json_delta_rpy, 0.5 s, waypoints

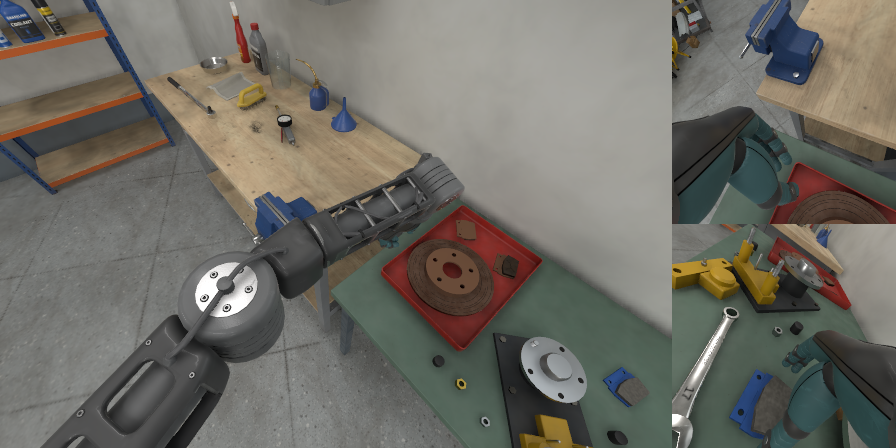R 110 -711 39, 0 1 -100, 88 47 0, 96, tips 15 -8 124, 24 102 125, 6 103 126, -10 40 66. L 635 -127 240, 25 -44 -86, 4 -89 46, 23, tips 15 -28 124, 20 -66 126, 3 -66 126, -12 -66 122. Base. Camera 235 5 780, 61 4 -79, 7 -100 0

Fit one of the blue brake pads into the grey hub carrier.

{"right": {"position": {"x": 1.0, "y": -0.8, "z": -13.3}, "rotation": {"roll": -0.5, "pitch": 0.0, "yaw": 0.5}, "thumb": {"thumb_x": 0.1, "thumb_y": -0.2, "thumb_z": 0.5}, "index": {"index_x": 0.0, "index_y": 0.3, "index_z": 0.6}, "middle": {"middle_x": 0.0, "middle_y": 0.2, "middle_z": 0.0}, "ring": {"ring_x": 0.0, "ring_y": 0.0, "ring_z": 0.1}}, "left": {"position": {"x": 0.0, "y": 0.1, "z": 0.0}, "grip": 0.23, "thumb": {"thumb_x": 0.2, "thumb_y": -0.8, "thumb_z": 0.1}, "index": {"index_x": 0.0, "index_y": -0.4, "index_z": 0.0}, "middle": {"middle_x": 0.0, "middle_y": -0.4, "middle_z": 0.0}, "ring": {"ring_x": 0.0, "ring_y": 0.2, "ring_z": -0.1}}}
